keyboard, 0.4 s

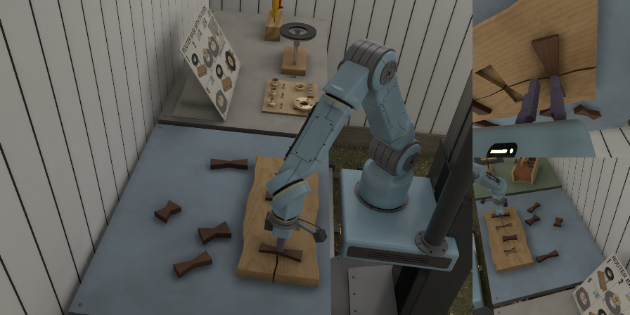R 133 912 763, -1 100 -1, -26 -1 -97, 18. Camera 970, 2 64 77, 100 -3 0

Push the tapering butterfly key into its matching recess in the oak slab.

> a16 r31 s3 q1
